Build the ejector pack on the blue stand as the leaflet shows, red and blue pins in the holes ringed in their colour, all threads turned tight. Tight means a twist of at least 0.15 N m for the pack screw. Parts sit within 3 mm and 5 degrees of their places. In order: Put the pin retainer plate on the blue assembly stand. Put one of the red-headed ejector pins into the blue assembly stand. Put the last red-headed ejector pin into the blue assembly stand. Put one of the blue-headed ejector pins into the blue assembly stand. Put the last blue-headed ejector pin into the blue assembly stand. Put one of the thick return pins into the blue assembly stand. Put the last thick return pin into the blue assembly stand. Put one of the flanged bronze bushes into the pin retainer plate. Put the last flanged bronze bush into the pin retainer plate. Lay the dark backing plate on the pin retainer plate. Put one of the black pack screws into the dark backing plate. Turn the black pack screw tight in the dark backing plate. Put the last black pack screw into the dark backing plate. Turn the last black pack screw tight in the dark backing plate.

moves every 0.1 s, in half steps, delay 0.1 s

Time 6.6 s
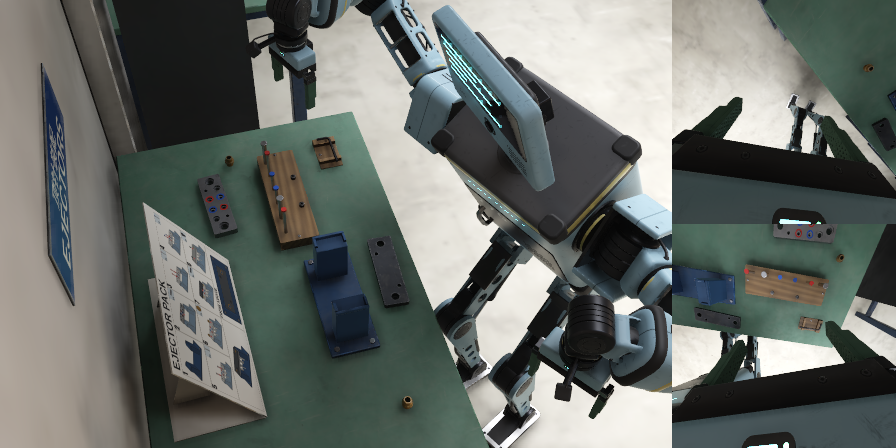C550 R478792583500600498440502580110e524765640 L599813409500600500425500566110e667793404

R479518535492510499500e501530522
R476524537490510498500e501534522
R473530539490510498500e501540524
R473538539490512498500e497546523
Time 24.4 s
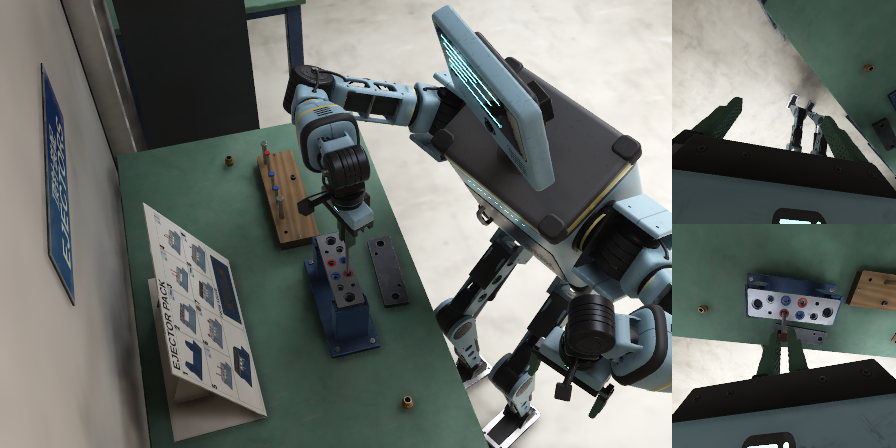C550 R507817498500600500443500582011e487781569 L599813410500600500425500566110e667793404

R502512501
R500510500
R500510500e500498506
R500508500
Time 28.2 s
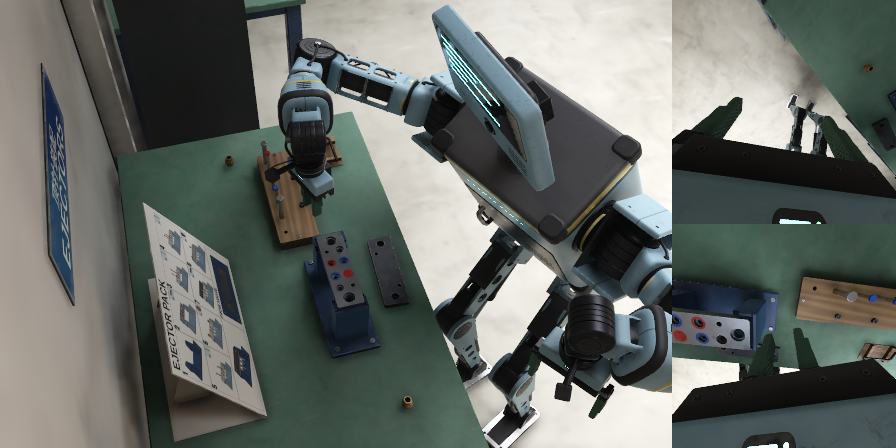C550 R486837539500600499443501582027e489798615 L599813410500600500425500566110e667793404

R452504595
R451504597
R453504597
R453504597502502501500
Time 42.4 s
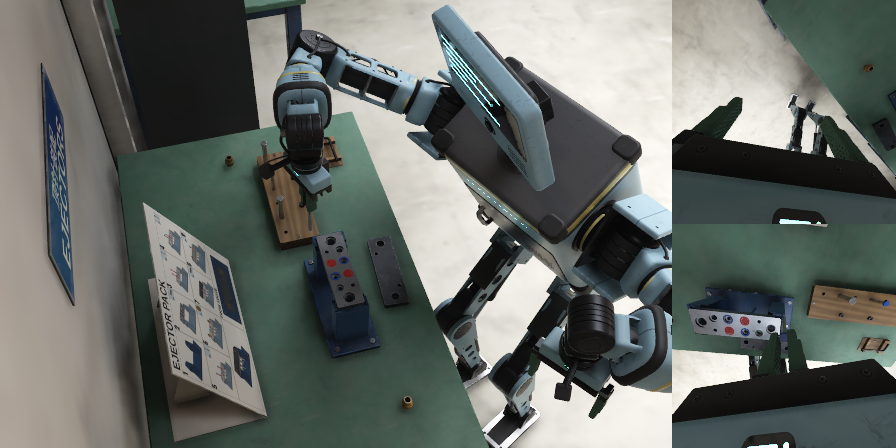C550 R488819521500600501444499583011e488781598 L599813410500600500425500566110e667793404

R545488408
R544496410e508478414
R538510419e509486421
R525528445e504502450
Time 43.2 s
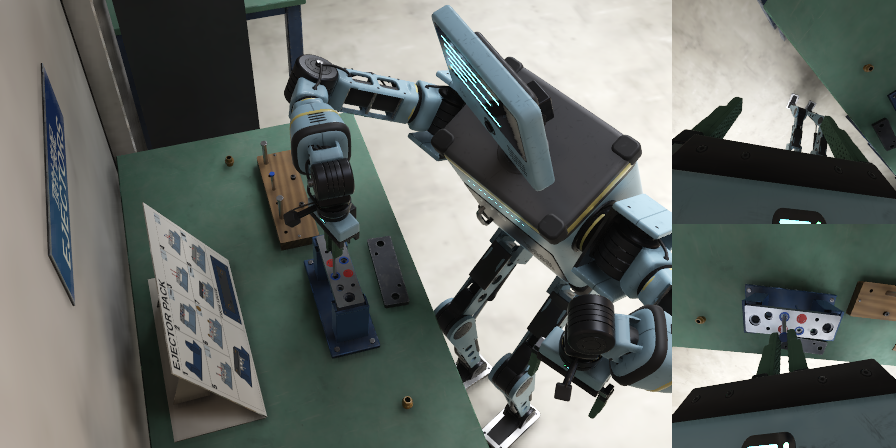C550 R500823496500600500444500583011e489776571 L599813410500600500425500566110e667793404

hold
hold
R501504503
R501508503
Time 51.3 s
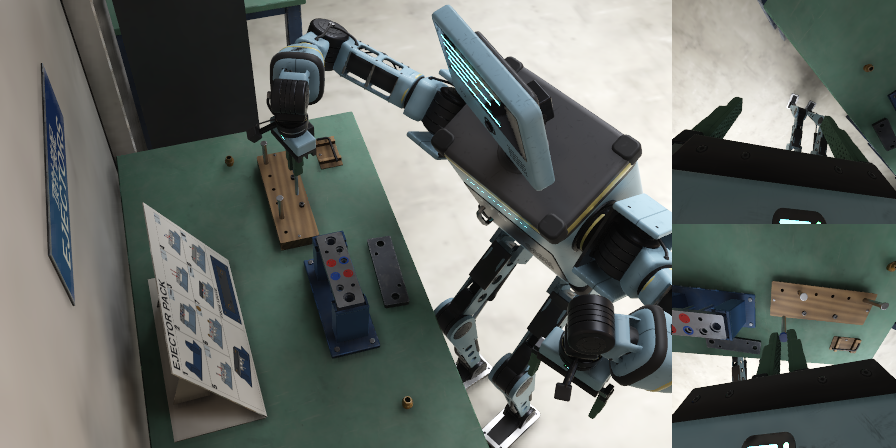C550 R480822550500600501444499583011e494790621 L599813410500600500425500566110e667793404

R553486405
R552484407
R552486407
R552488407e493466413
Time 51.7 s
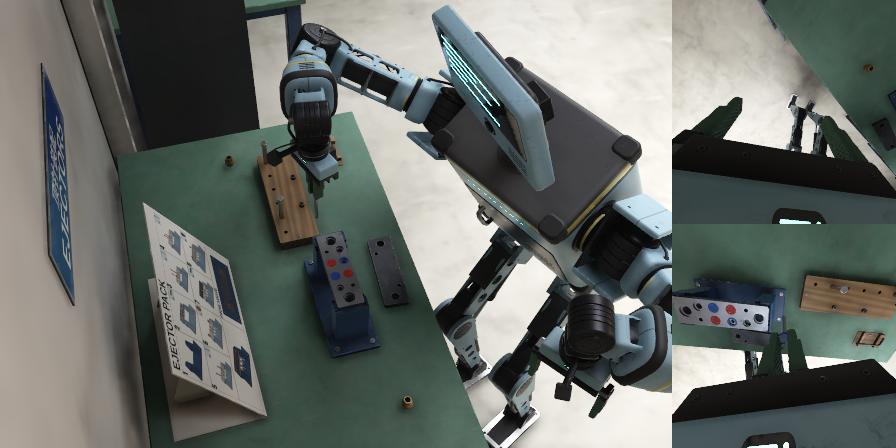C550 R492818529500600501444499583011e489781603 L599813410500600500425500566110e667793404

R551496409e499468409
R548508416e502478418
R532528444e498496447
R515540474
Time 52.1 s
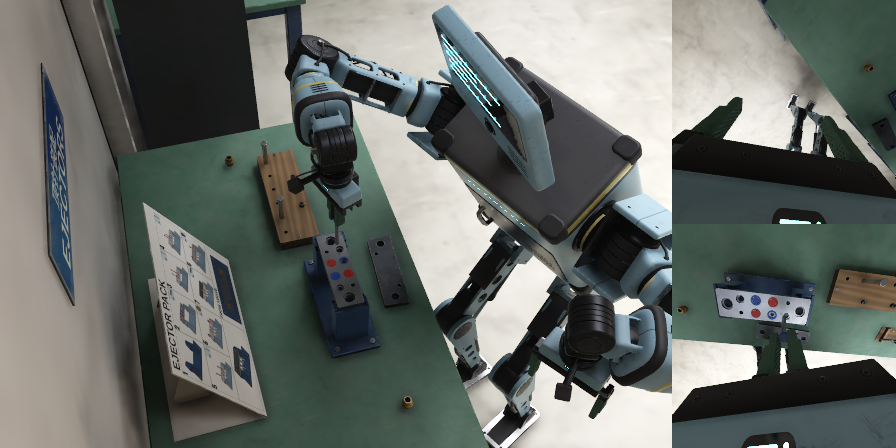C550 R503818510500600501444499583011e489775584 L599813409500600500425500566110e667793404

R502530494
R500510500498500499500
hold
hold
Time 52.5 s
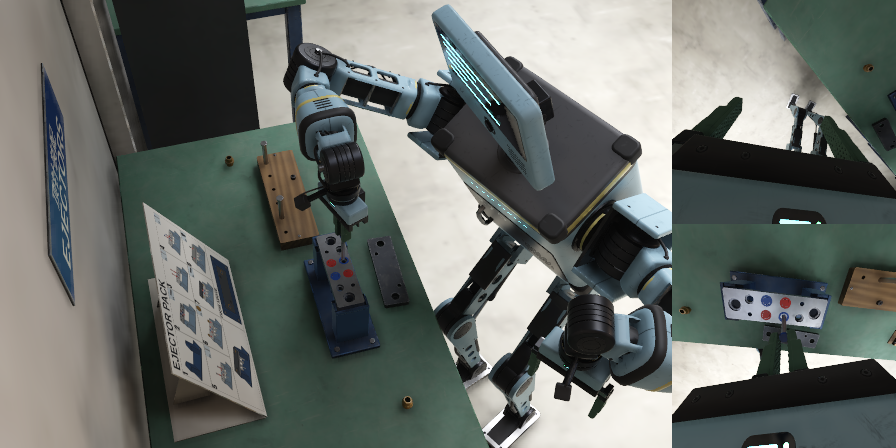C550 R505823506500600500444500583011e488776581 L599813410500600500425500566110e667793404

R500506500
R502512501
R501514503
R501510503
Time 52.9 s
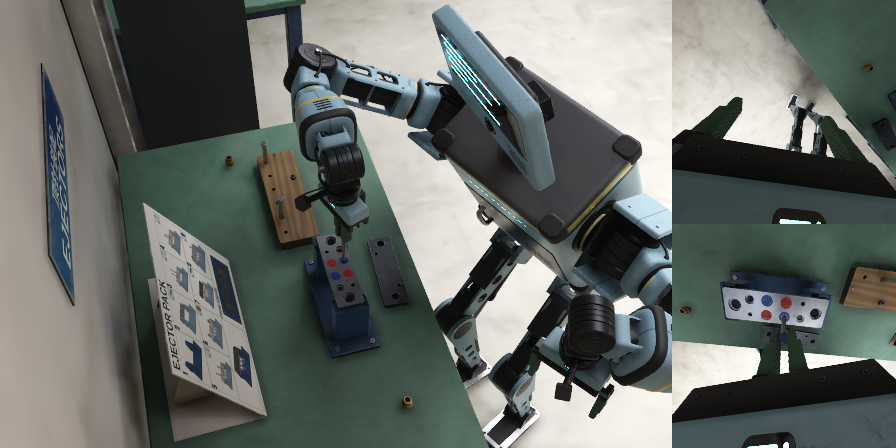C550 R505825506500600500444500583011e488777581 L599813410500600500425500566110e667793404

R500510500
R500510500
hold
hold
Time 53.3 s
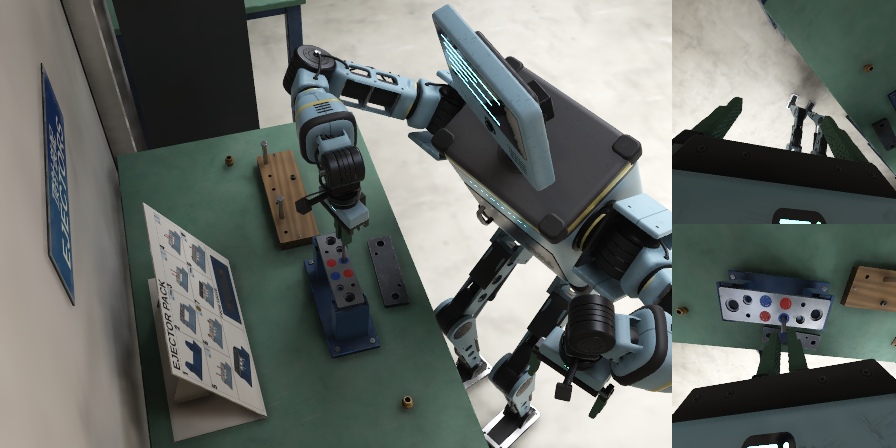C550 R505827507500600500444500583011e487778581 L599813409500600500425500566110e667793404

hold
R501522498
R501546498
R500558500
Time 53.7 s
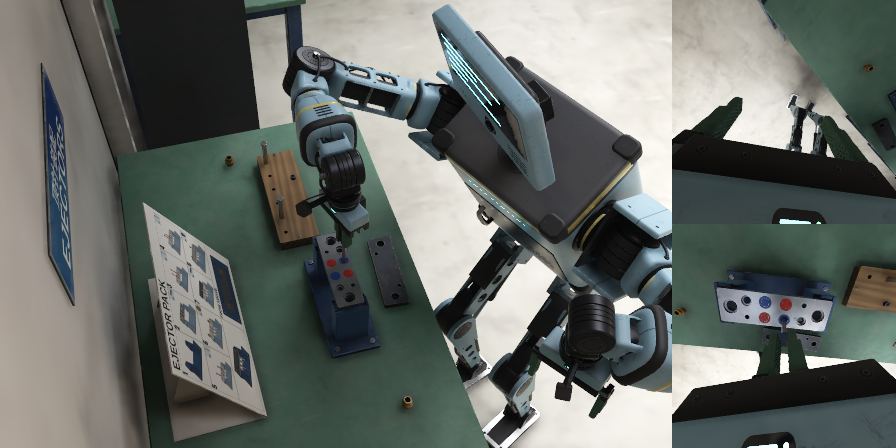C550 R505830506500600500444500583011e487779581 L599813410500600500425500566110e667793404

R500556500e494520500
R500546500e496514500
R500534500
R500524500
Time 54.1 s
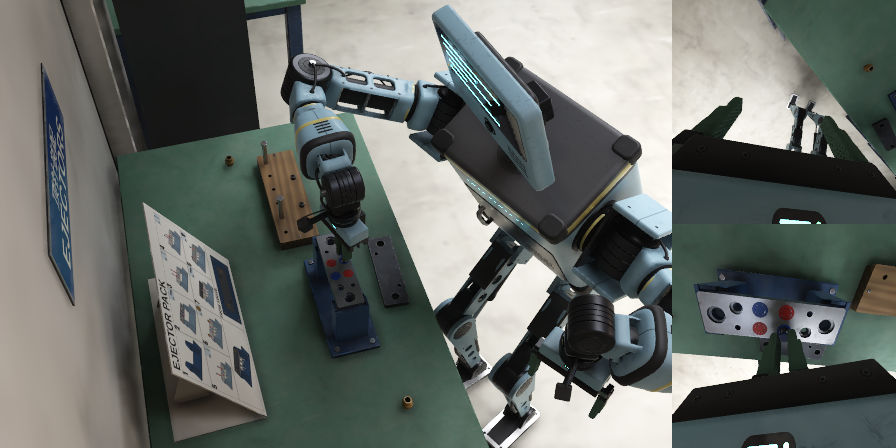C550 R505841506500600500444500583011e485783581 L599813410500600500425500566110e667793404

R500518500
hold
R500502500
hold
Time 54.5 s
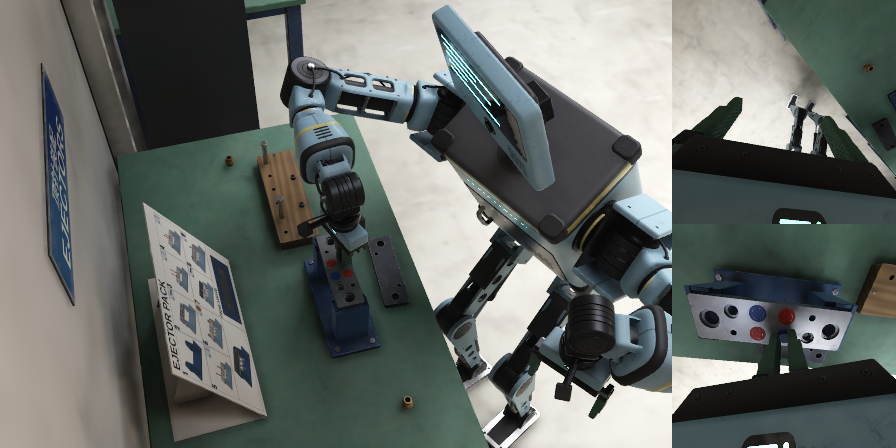C550 R505845506500600500444500583011e485785580 L599813409500600500425500566110e667793404

hold
R500500500500500500510
R500500500500500500507
hold
hold
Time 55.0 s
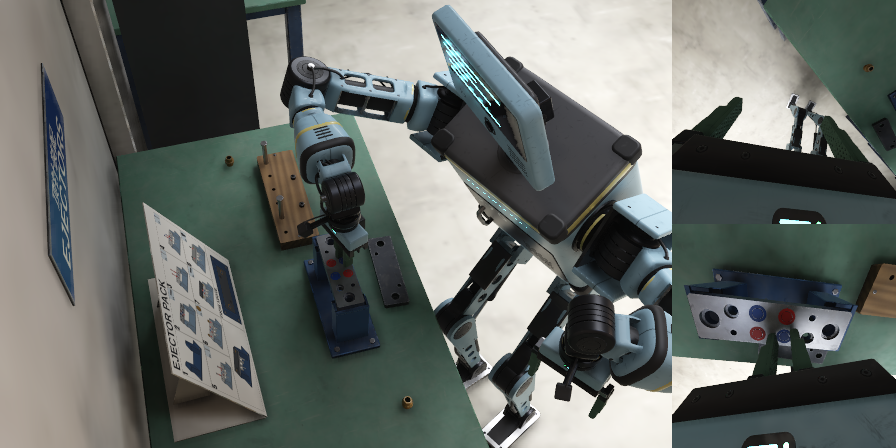C550 R505845506500600500444500583018e485785580 L599813410500600500425500566110e667793404

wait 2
R494472508
R484450524500500500513
R463460552
R445484579e507508587
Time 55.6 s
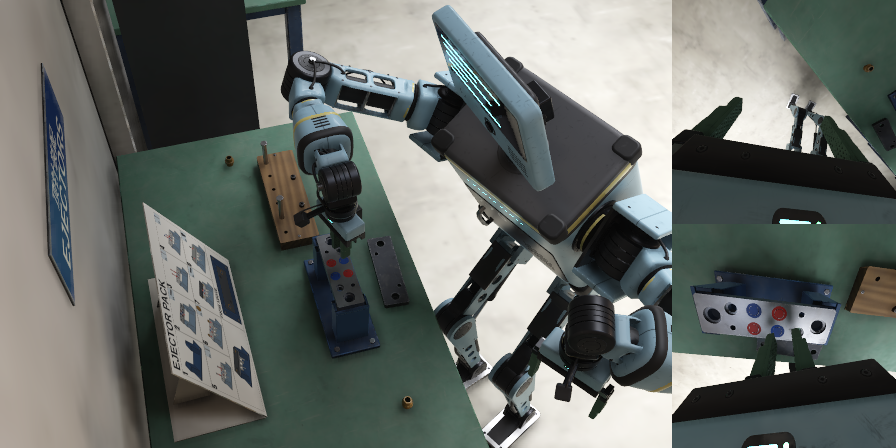C550 R502838510500600500444500583029e485784583 L599813409500600500425500566110e667793404

R436500590e510518600
R435508592e514528597
R436512590e518532588
R436512590e523532585
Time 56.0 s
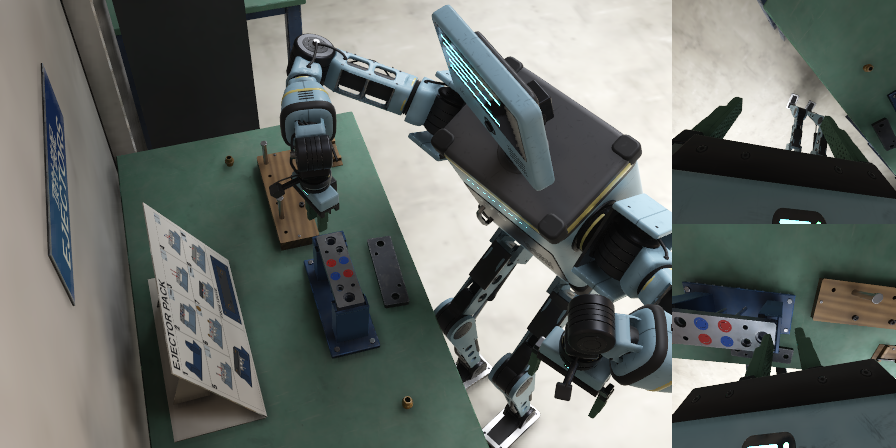C550 R489838529500600499444501583031e487788604 L599813410500600500425500566110e667793404

R436512590
R435512592
R437516588
R441520584502500501500
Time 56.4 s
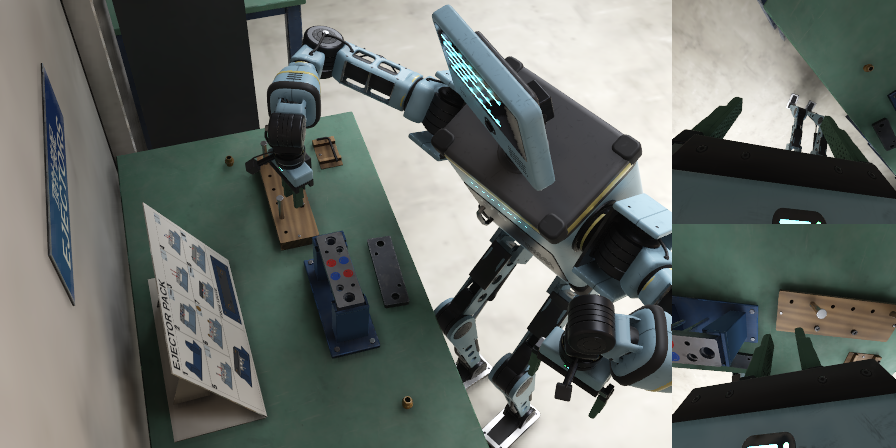C550 R475841549501600499444501583031e493795621 L599813410500600500425500566110e667793404

R458532558
R478542532
R491530511
hold
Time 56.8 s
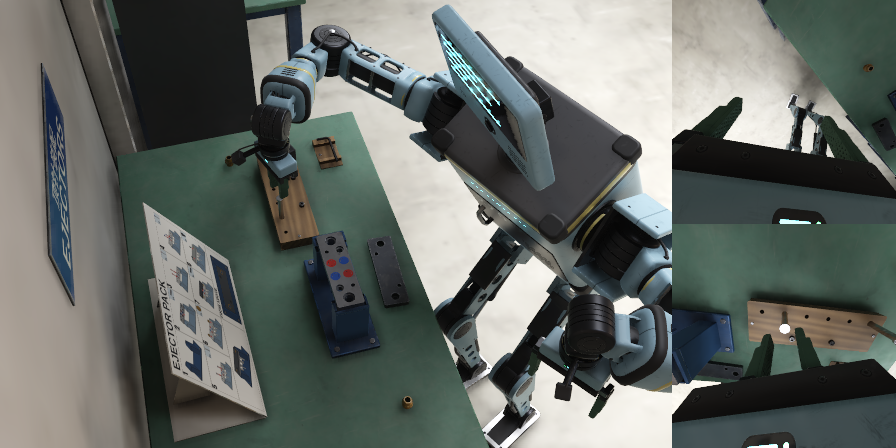C550 R467848560501600500444500583031e497801630 L599813410500600500425500566110e667793404

R500500500
hold
R500502500
R501514498
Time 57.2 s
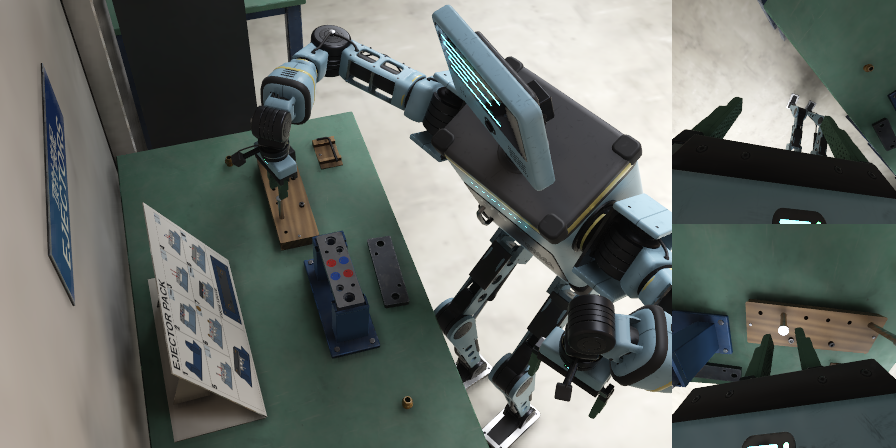C550 R467849560500600500444500583031e497801630 L599813410500600500425500566110e667793404

R503528499
R502528501
R499520502
R500510500
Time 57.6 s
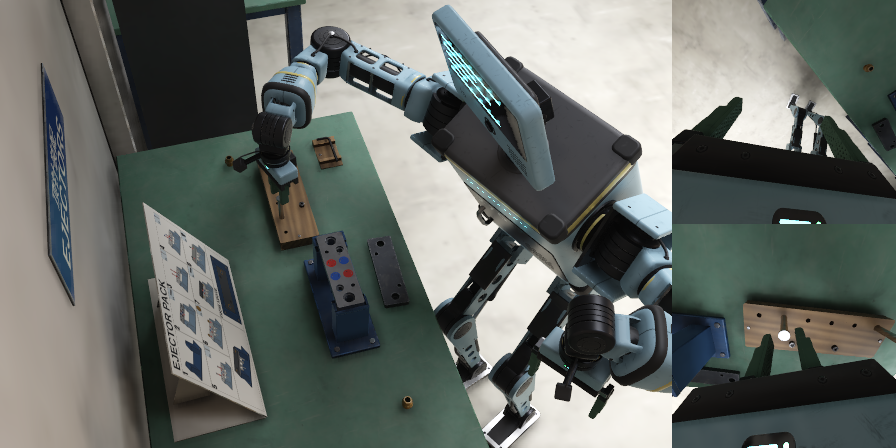C550 R467854560500600500444500583031e497802630 L599813410500600500425500566110e667793404

R500504500
hold
R500500500500500500469
hold
hold
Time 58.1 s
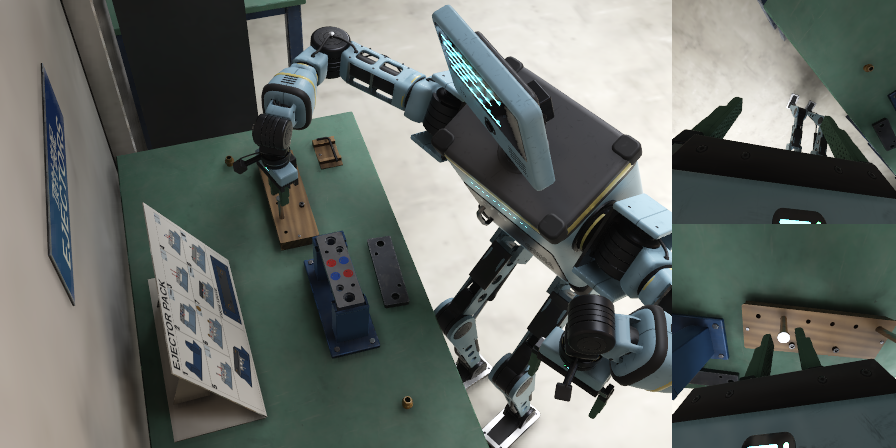C550 R467854560500600500444500583031e498803630 L599813410500600500425500566110e667793404

hold
hold
hold
R500474500
R501446498e502480496
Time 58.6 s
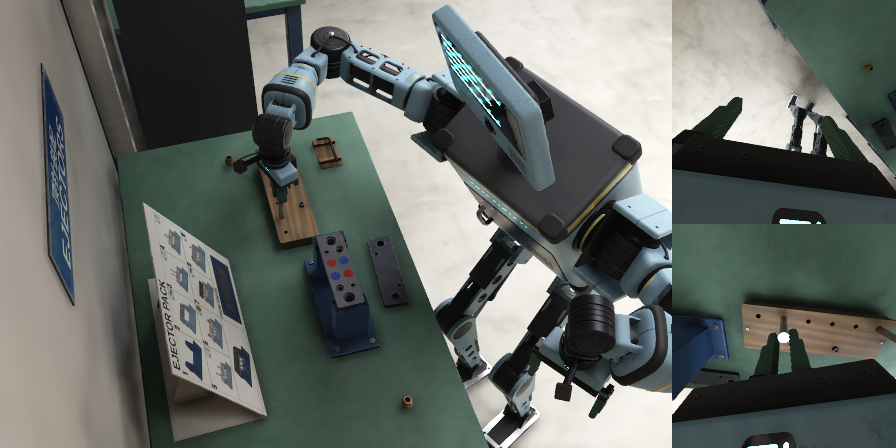C550 R467854560500600500444500583016e497803630 L599813410500600500425500566110e667793404

R502420494
R505406487
R514404471
R522410453
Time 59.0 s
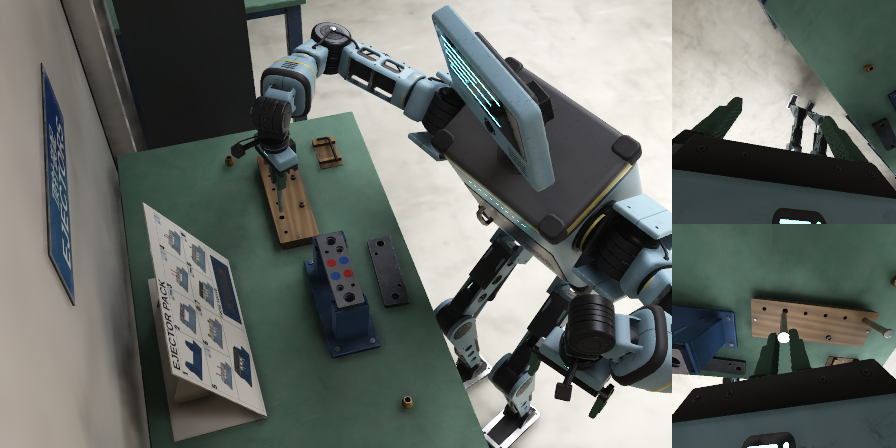C550 R468839559500600500444500583016e497798628 L599813410500600500425500566110e667793404

R530426433
R539442417e477452436
R545462408e480450429
R547476403e482454423
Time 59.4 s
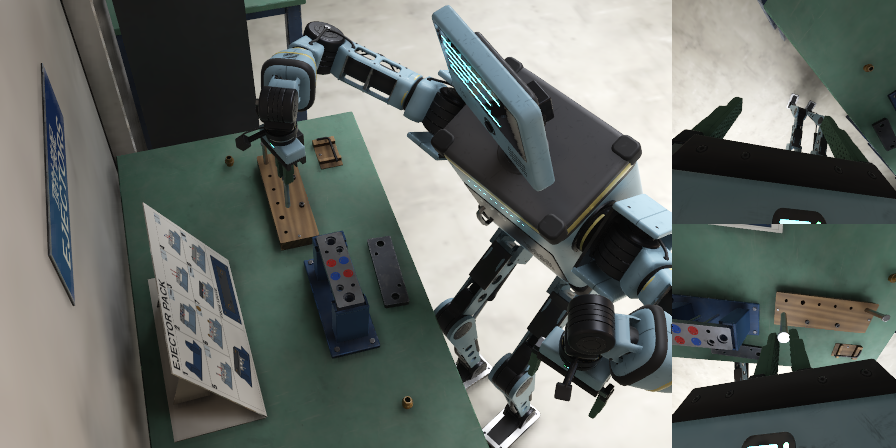C550 R475822545500600500444500583016e492788616 L599813410500600500425500566110e667793404

R548482401
R548482401
R548484401
R549482399e500466407
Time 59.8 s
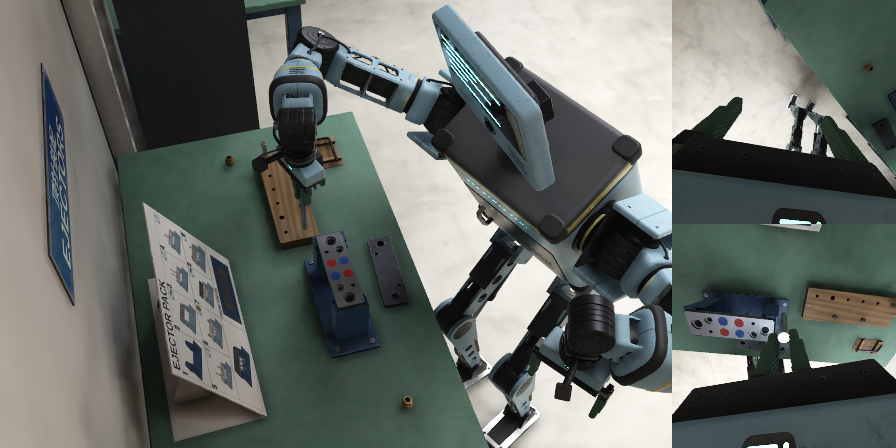C550 R485817524500600501444499583016e488780598 L599813409500600500425500566110e667793404

R550482402e506468407
R547484403e512472405
R547494403e515480407
R544504410e517488412
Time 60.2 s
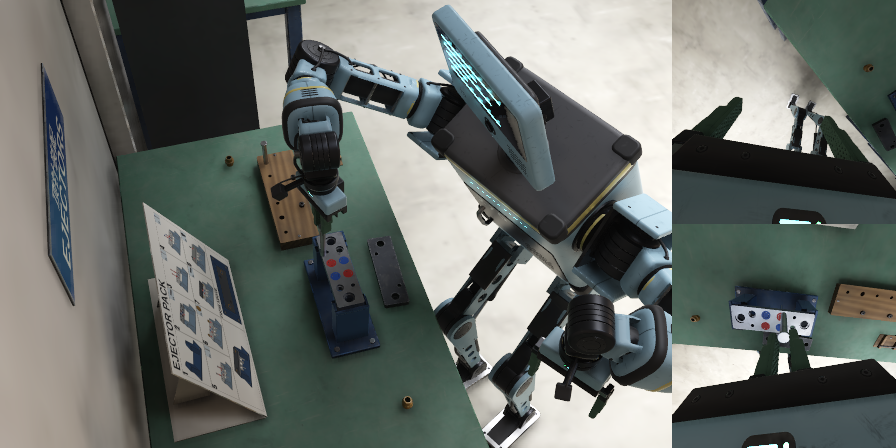C550 R496814502500600501444500583016e490773577 L599813410500600500425500566110e667793404

R530524439e508504445
R515540469e499514476
R503530493
R500512500
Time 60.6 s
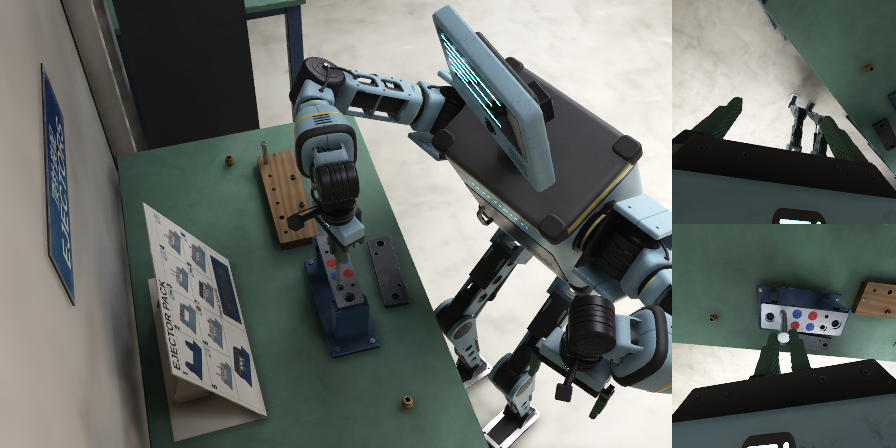C550 R502818488500600500444500583016e492773564 L599813409500600500425500566110e667793404

hold
hold
R501504503
R503508503
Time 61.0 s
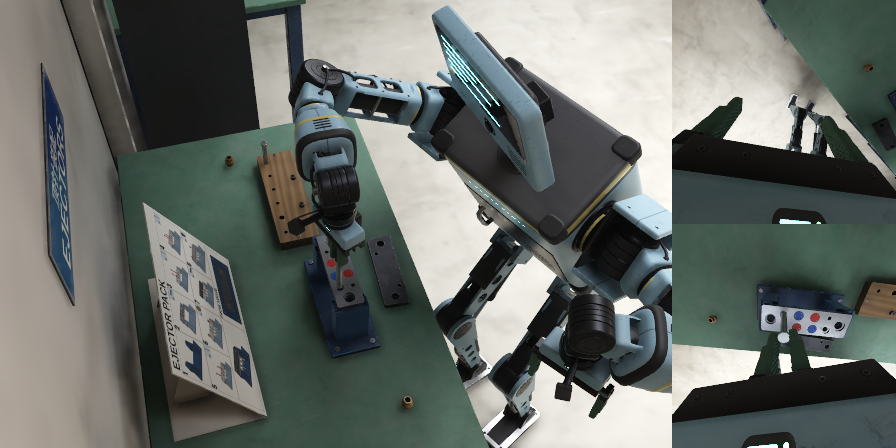C550 R503820488500600500444500583016e492773564 L599813409500600500425500566110e667793404

R502510501
R500512500
R500512500
R500510500
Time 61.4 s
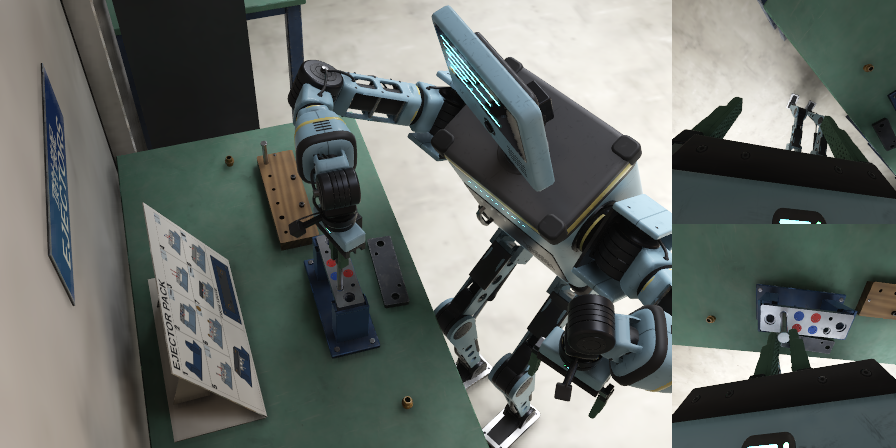C550 R503822488500600500444500583016e491774564 L599813410500600500425500566110e667793404

R500506500
hold
hold
hold
R500526500
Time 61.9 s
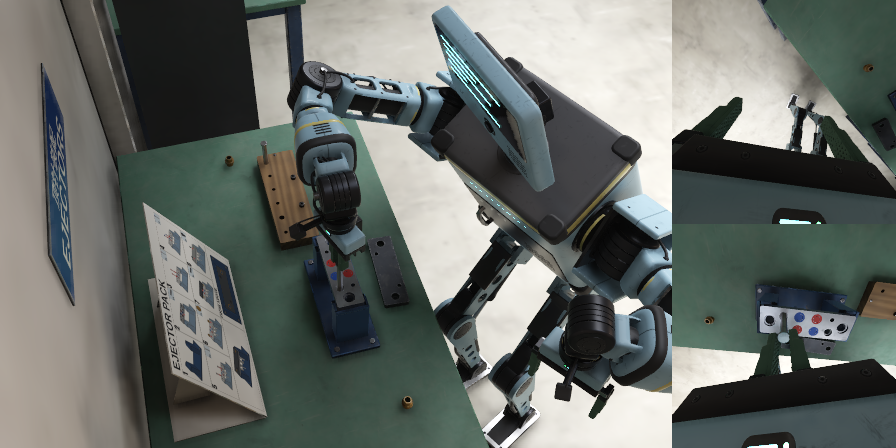C550 R503823488500600500444500583016e491775564 L599813409500600500425500566110e667793404

R500552500
R500566500
R500564500e490524502
R500558500e493518501
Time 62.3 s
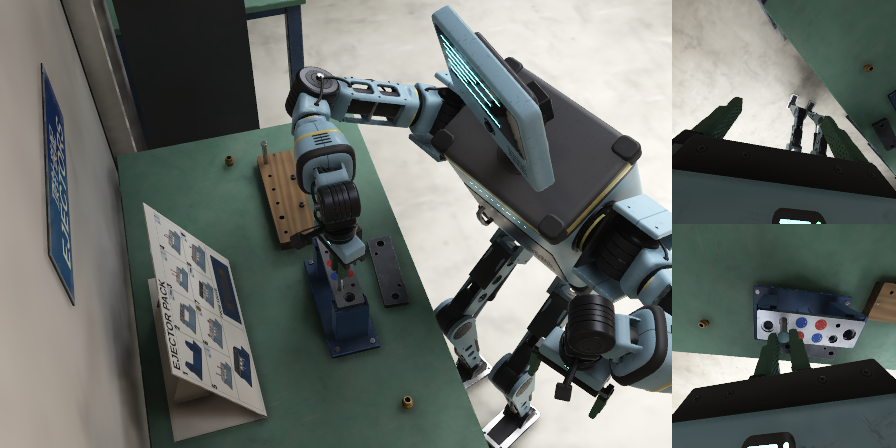C550 R503833488500600500444500583016e489779564 L599813409500600500425500566110e667793404

R500548500
R500534500
R502522501
hold
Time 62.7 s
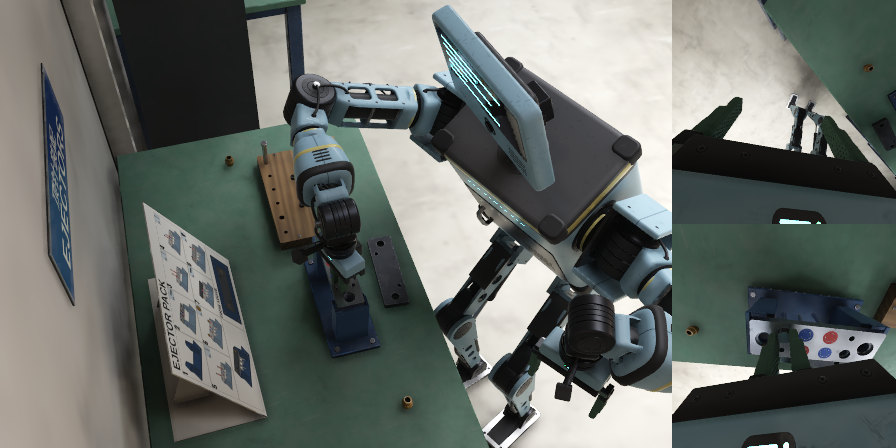C550 R503843488500600500444500583016e488783563 L599813409500600500425500566110e667793404

R500502500
hold
hold
R500500500500500500510
R500500500500500500506
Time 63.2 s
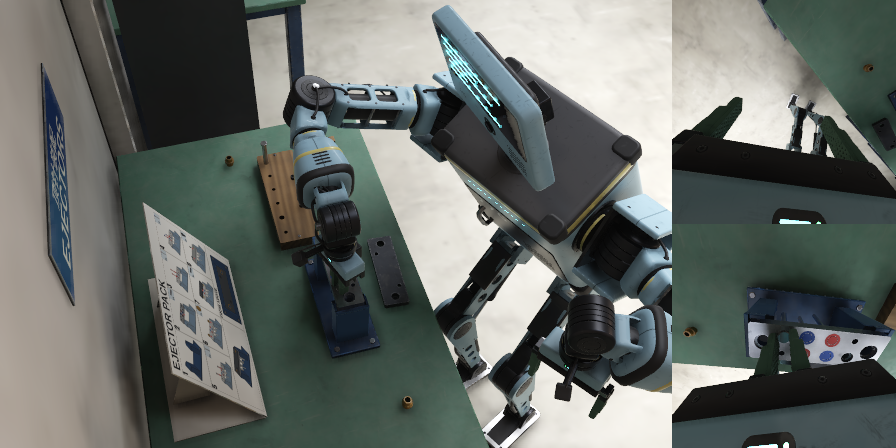C550 R503845488500600500444500583016e487784563 L599813409500600500425500566110e667793404

hold
hold
hold
hold
R497474507
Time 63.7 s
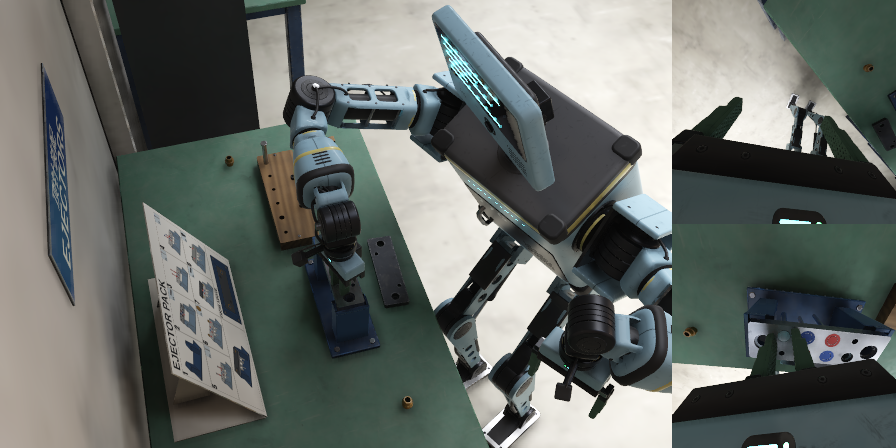C550 R503845488500600500444500583022e487784563 L599813409500600500425500566110e667793404

R491452520500500500509
R481456551
R469476578e491492583
R461490594e492502596
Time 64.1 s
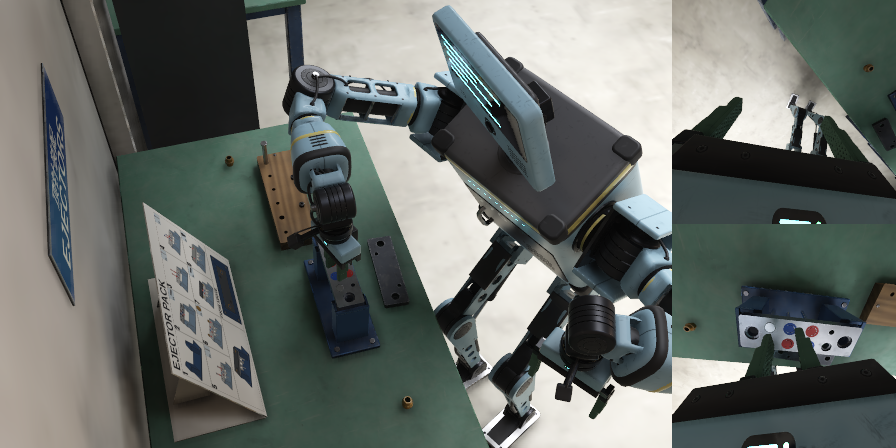C550 R500837496500600500444500583031e487782569 L599813409500600500425500566110e667793404

R462500597e495512600
R462506597e500520604
R462506595e507520598
R462508597
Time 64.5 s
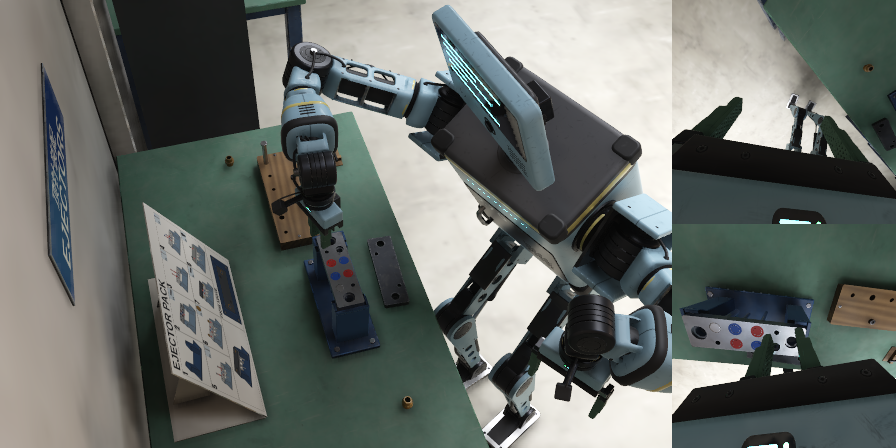C550 R491837517500600500444500583031e486784591 L599813410500600500425500566110e667793404

R460506596
R461506599
R462504597
R462506597
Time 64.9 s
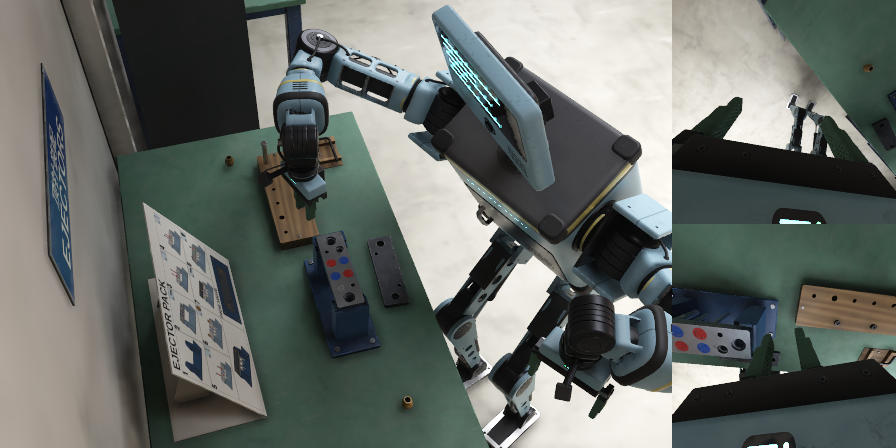C550 R483838538500600500444500583031e489790612 L599813410500600500425500566110e667793404

R462506597
R462506597
R462506597
R462506597
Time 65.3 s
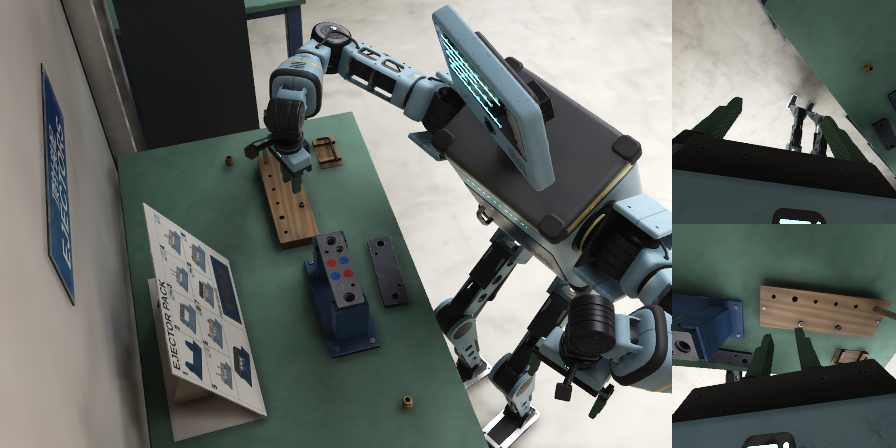C550 R475840559500600500444501583031e497798629 L599813410500600500425500566110e667793404

R462506597
R460506596
R460506596
R462506597
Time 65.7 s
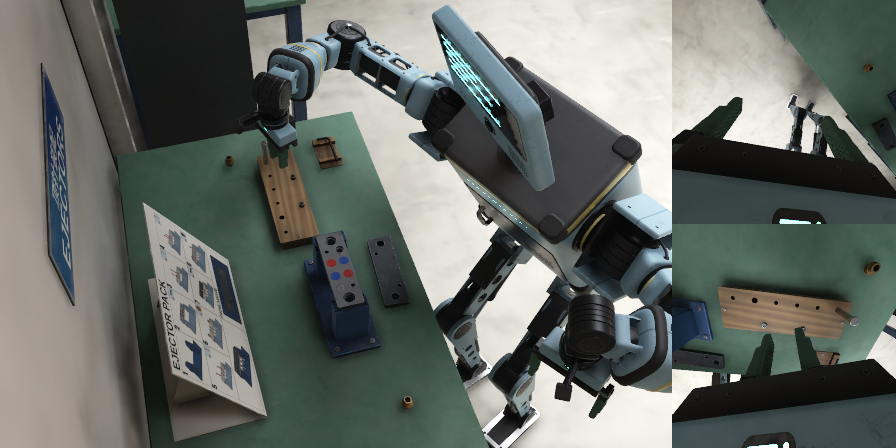C550 R466841580500600499444501583031e506805641 L599813410500600500425500566110e667793404

R462506597
R462512595
R466518586
R477530560e519516512
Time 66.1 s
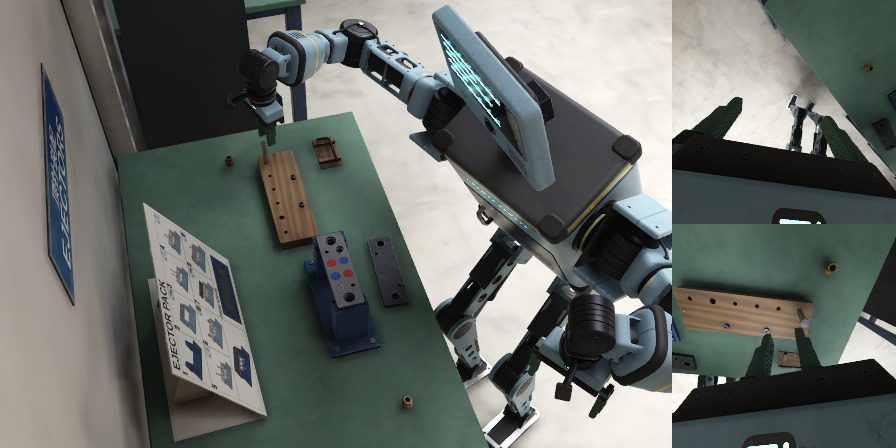C550 R458843601501600499444501583031e514809647 L599813410500600500425500566110e667793404

R488538528e512514507 Le504496502
R496526509
hold
hold
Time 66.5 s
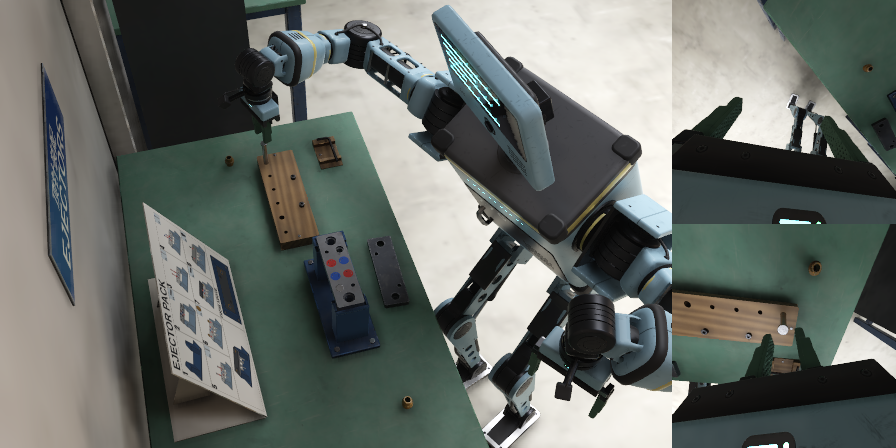C550 R455849607500600500444501583031e517812649 L599813410500600500425500566110e668793404

hold
R499512497
R498524495
R500526496
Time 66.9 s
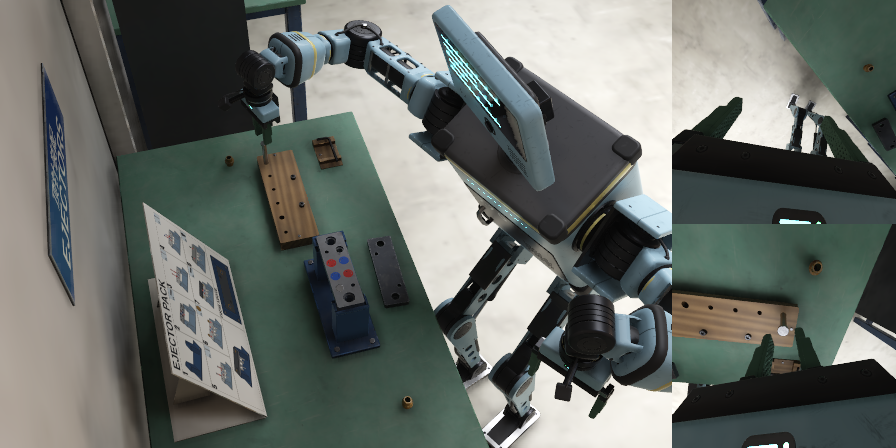C550 R455851606500600500444500583031e517812650 L599813410500600500425500566110e668793404

R501520498
R500512500
hold
hold
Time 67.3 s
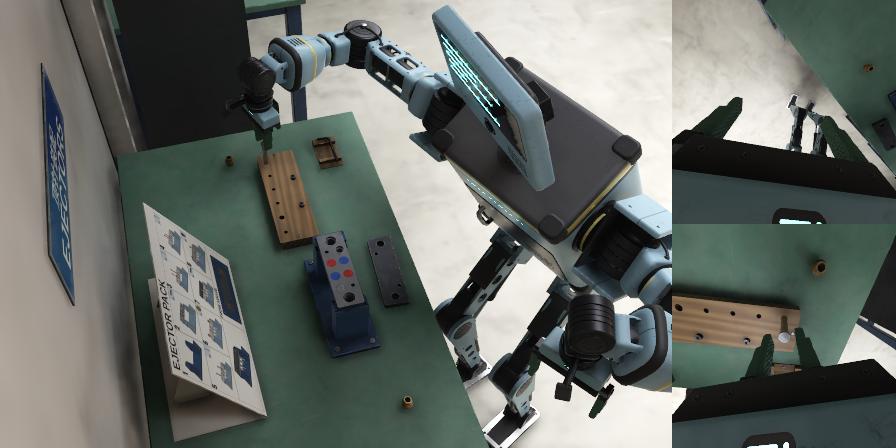C550 R455855606500600500444500583031e517812650 L599813410500600500425500566110e668793404

R500498500500500500469
hold
R500500500
hold
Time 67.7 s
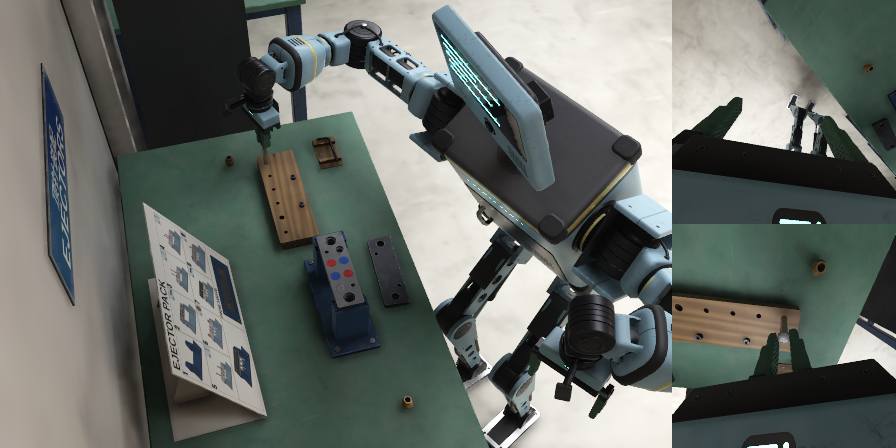C550 R455854606500600500444500583016e517812650 L599813410500600500425500566110e668793404

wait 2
R500476500
R502450496
R507432483
R516430468
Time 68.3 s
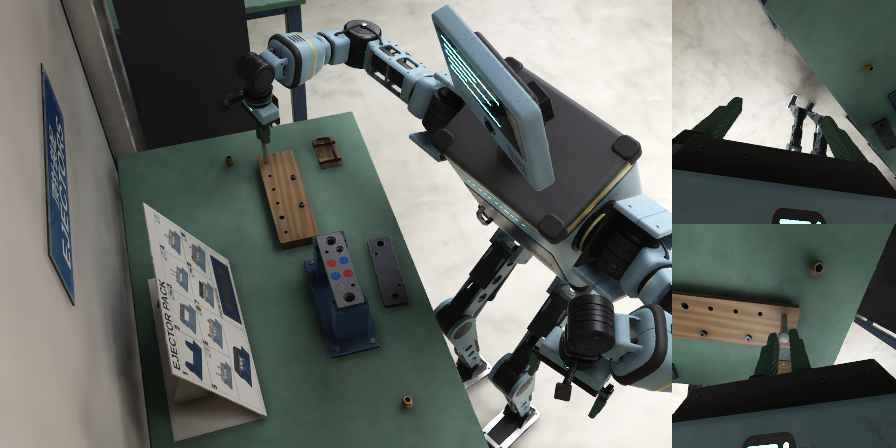C550 R455849606500600500444500583016e516811649 L599813410500600500425500566110e668793404

R528440443
R539454423
R544466415
R547470409
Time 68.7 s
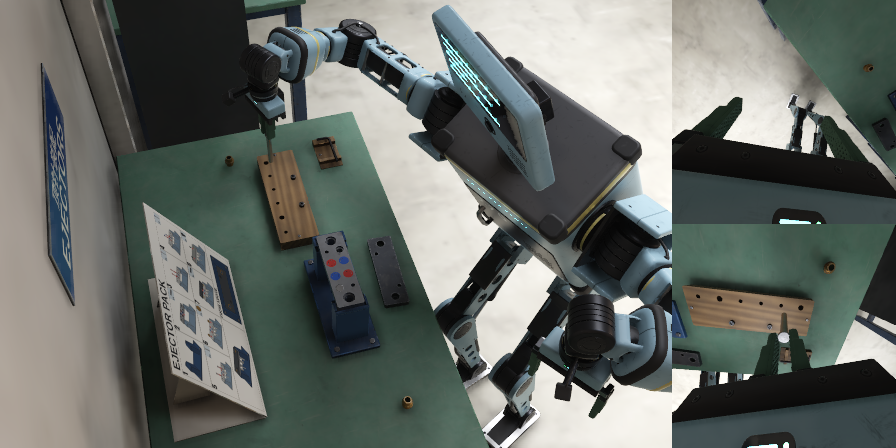C550 R461837594500600500444500583016e512808646 L599813410500600500425500566110e668793404

R545472408
R545472408
R546472411e466466457
R547472409e465456453
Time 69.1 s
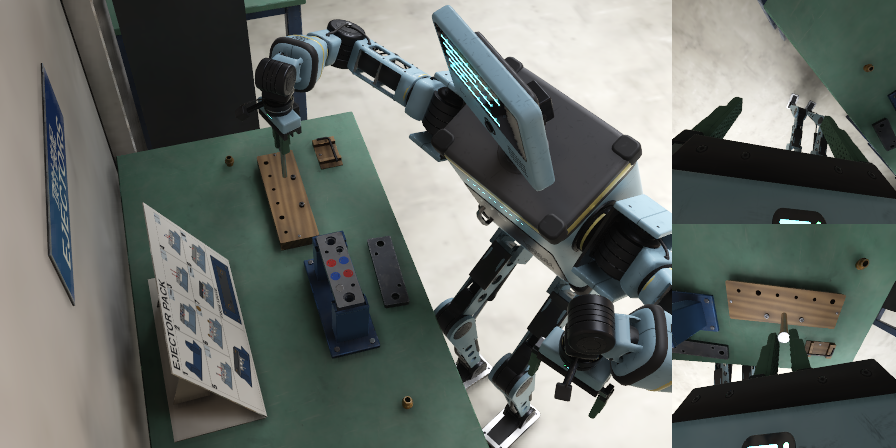C550 R471830575500600500444500583016e504803638 L599813410500600500425500566110e668793404

R546472411e464458446
R546472411e465458440
R545472408
R544472410
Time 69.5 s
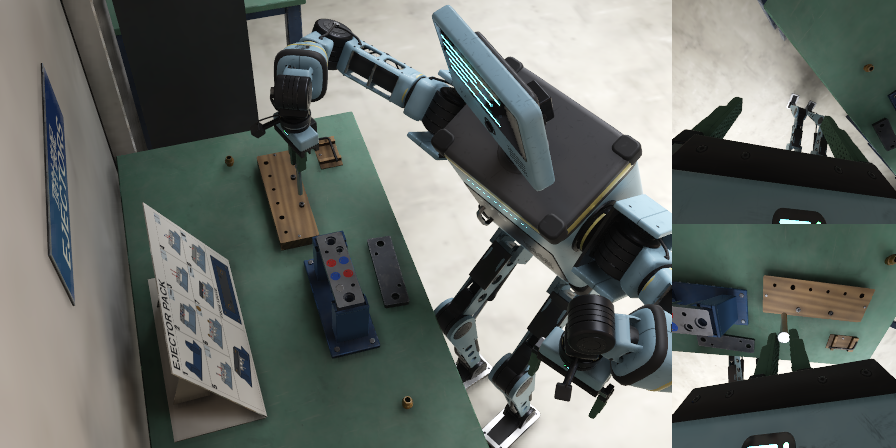C550 R481824556500600500444500583016e496794626 L599813410500600500425500566110e668793404

R546474411
R546472411
R546472411e486452420
R547472409
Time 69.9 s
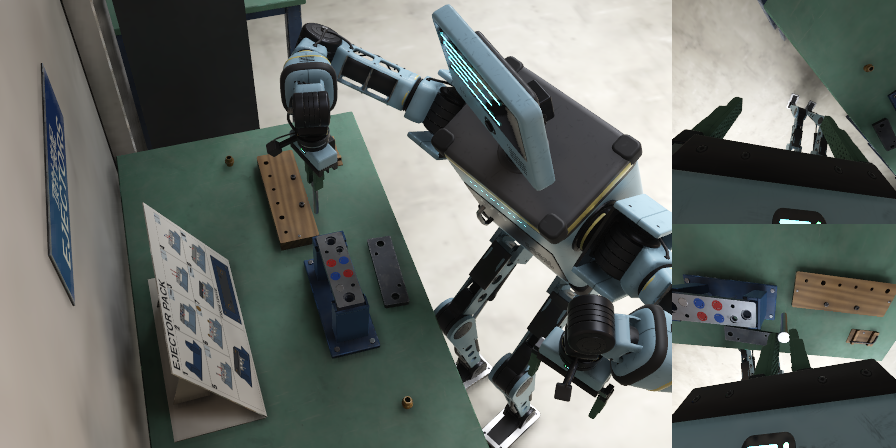C550 R491818536500600501444499583016e490785610 L599813409500600500425500566110e668793404

R545482413
R540498419
R527520446
R513534475
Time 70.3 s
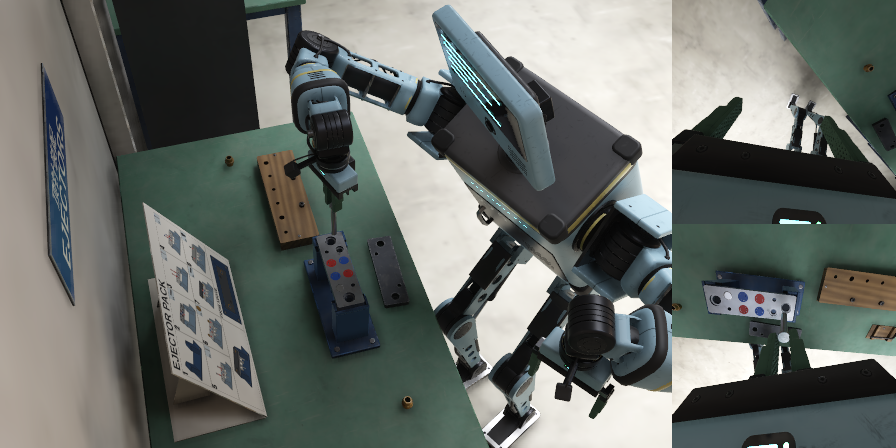C550 R501815517500600501444499583016e488777591 L599813409500600500425500566110e668793404

R504528495
hold
hold
hold
